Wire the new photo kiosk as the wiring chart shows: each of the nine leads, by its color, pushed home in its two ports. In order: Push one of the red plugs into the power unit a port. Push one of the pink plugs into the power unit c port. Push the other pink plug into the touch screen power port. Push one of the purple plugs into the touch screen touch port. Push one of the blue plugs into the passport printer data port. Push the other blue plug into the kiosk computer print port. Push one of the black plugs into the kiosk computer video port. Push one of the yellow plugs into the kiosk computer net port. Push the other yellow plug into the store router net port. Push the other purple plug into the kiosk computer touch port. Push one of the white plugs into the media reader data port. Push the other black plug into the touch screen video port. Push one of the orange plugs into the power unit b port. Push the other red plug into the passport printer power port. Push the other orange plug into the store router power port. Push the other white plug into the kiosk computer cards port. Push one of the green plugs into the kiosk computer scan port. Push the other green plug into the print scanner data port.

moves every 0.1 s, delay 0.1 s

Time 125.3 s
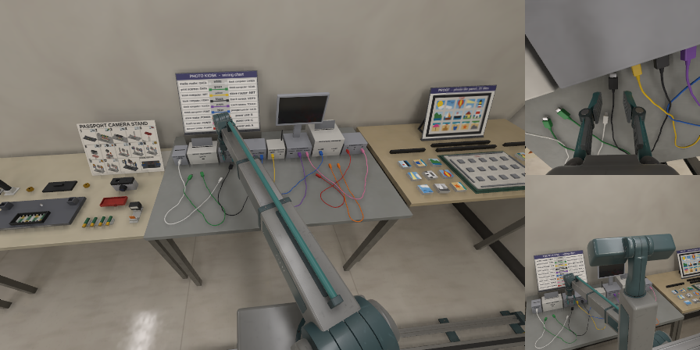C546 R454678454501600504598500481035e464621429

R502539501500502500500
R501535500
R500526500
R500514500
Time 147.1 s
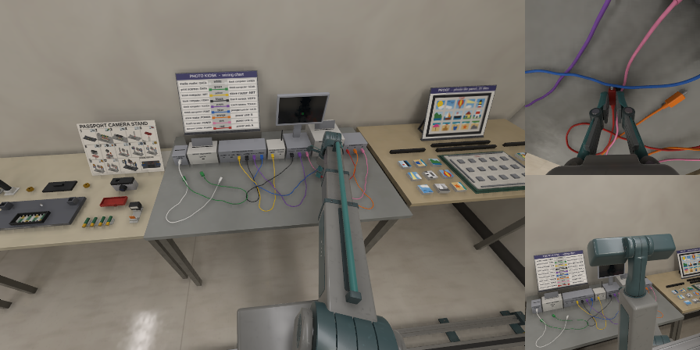C546 R575691437497600503565500576011e571633411

R504462504500512500500
R513467514500518500500
R523474524500522500500
R532485534500524500500
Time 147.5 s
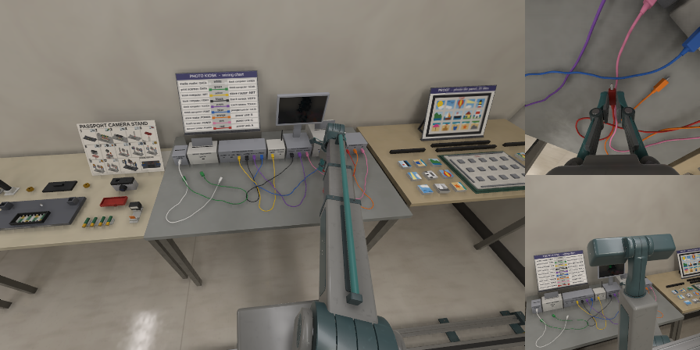C546 R577681439498600503574500567011e572624412

R536492539500525500500
R538497542500526500500
R539499542500526500500
R540500542500526500500
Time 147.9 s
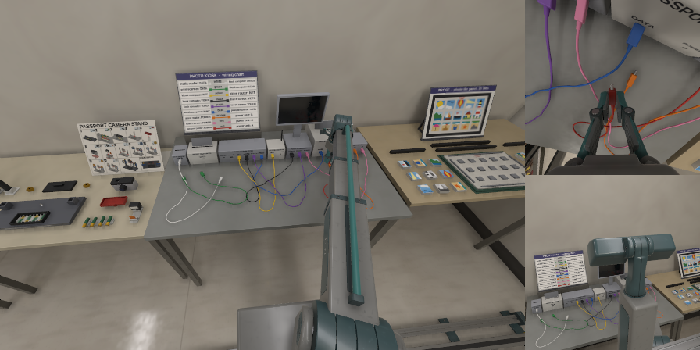C546 R587678450498600503589500545011e580621423

R539501542500526500500
R536503540500525500500
R532507536500522500500
R522514529500516499500
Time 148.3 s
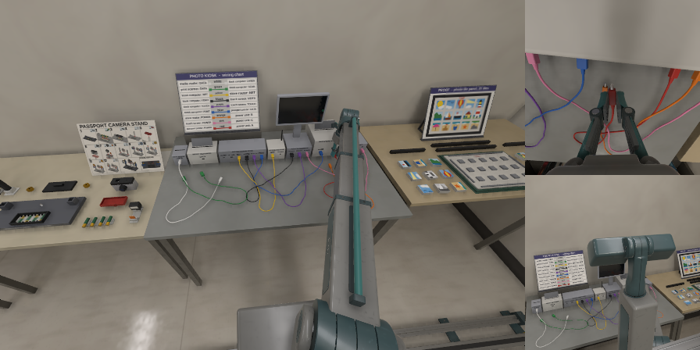C546 R599678463499600503598501520011e591621436

R513518521
R506516512
R502510506
R501505502
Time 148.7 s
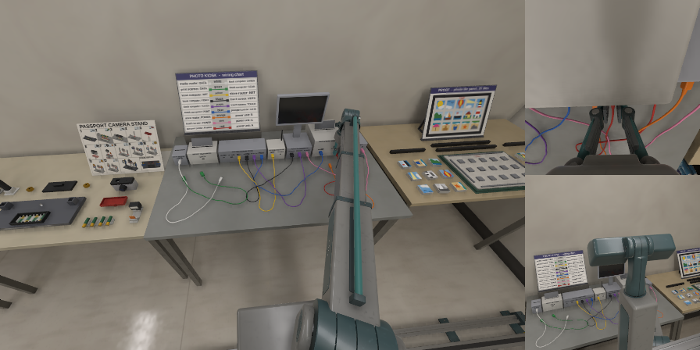C546 R603683469500600503600500509011e596625444

R500502501501500500500
hold
hold
hold
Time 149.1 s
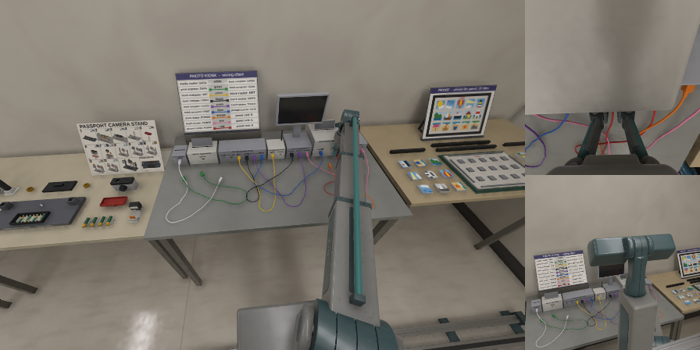C546 R603684470500600504600500509011e596626444

hold
R499500502
R499500504
R499500506
R499500508
R499500508
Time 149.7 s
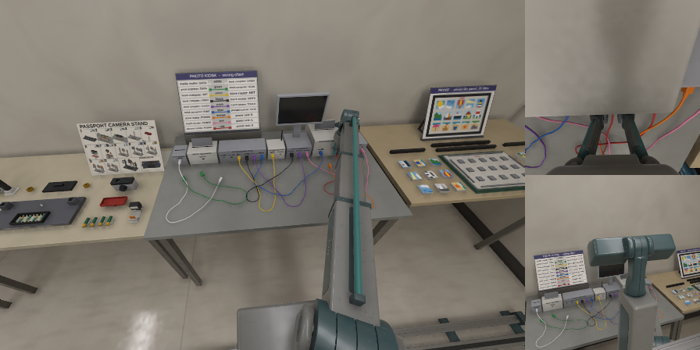C546 R603684470500600504600500509011e596626445

R499500508
R499500508
R499499509
R499499510
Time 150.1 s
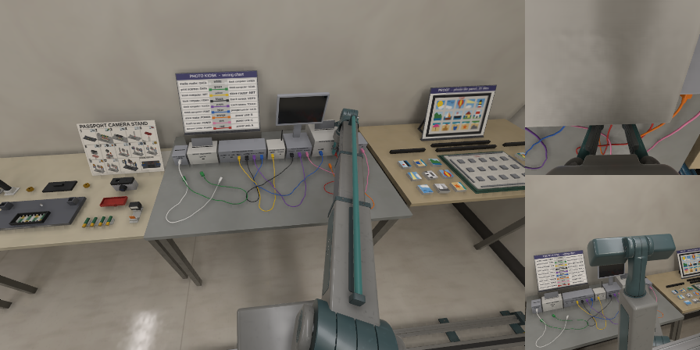C546 R603684473500600503600500509011e596626447

R499499511
R499500512
R499500513
R499500513
